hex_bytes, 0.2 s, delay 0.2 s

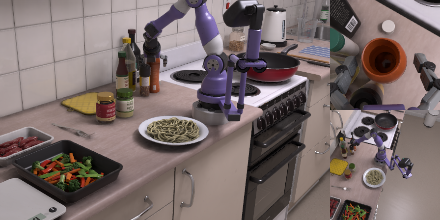R -33 501 1747, 5 74 67, 100 0 -8, 82. Camera 618, 1 37 93, 100 -3 0

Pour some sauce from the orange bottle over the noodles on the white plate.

7F68018148008008007D6
